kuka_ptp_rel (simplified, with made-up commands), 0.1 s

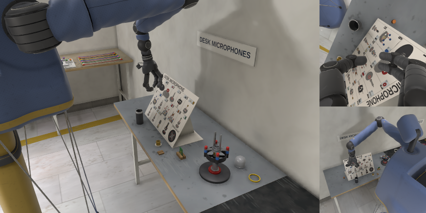R joints 100 8 -116 104 -72 -3 161, 688 62 219, 13 -12 -98, 91 41 7, 28, tips 0 -26 159, 15 25 160, -15 24 160. Torso joints 871. Base. Camera -54 -1106 797, 50 74 -45, 82 -57 -3

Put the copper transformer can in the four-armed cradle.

PTP_REL {A1 -0.52, A2 -2.14, A3 0.57, A4 -2.84, A5 -0.55, A6 0.88, A7 1.50}
